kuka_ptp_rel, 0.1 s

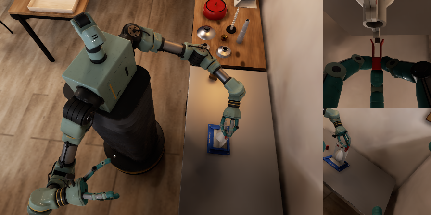R joints -10 39 75 128 -91 102 -143, 292 -402 492, 76 64 -7, 64 -77 -4, 142, tips 0 -82 147, 71 41 147, -71 41 147. L joints 63 28 -70 57 136 -62 -115, 652 76 205, 20 -80 -56, 77 48 -42, 7, tips 0 12 145, 11 -7 146, -8 -5 144. Torso joints 487. Base. Camera 517 -401 1290, -21 39 -90, 91 42 -3

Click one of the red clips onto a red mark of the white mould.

R: PTP_REL {A1 -0.07, A2 -0.12, A3 -0.03, A4 0.00, A5 -0.02, A6 0.01, A7 -0.15}
L: PTP_REL {A1 -0.44, A2 -0.44, A3 -0.23, A4 -1.15, A5 0.61, A6 0.14, A7 -1.40}
L: GRIP(21.3)
SET_torso({t1 0.9})
